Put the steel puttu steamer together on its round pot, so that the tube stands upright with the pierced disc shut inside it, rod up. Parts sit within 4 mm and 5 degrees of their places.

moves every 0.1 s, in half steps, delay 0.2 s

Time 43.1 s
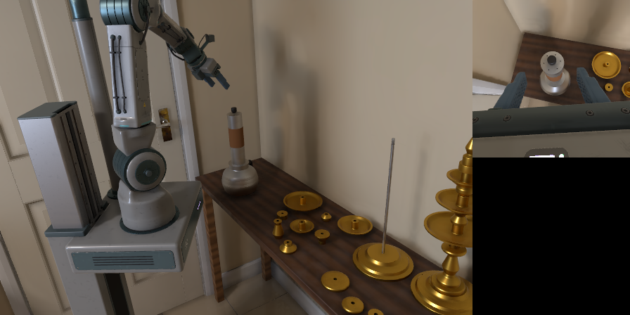C523 R479576598546577544569500428070e434502491

hold
hold
hold
hold
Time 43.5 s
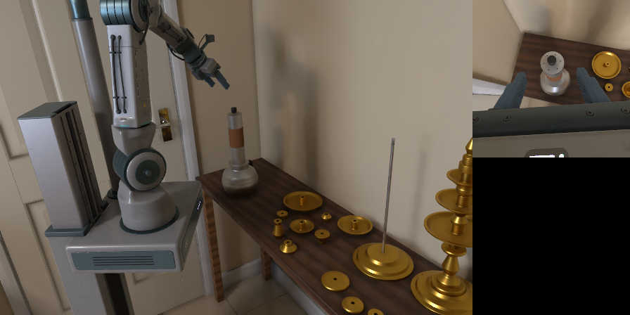C523 R479576598546577544569500428070e434502491

hold
hold
hold
hold
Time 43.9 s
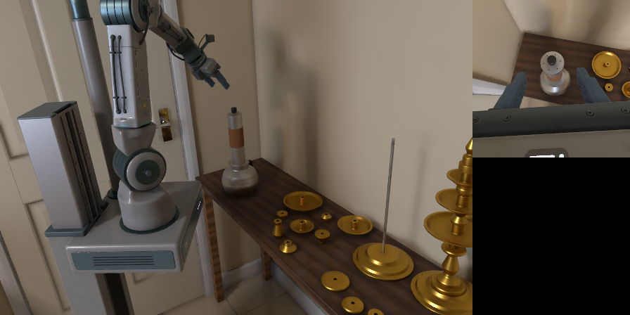C523 R479576598546577544569500428070e434502491

done
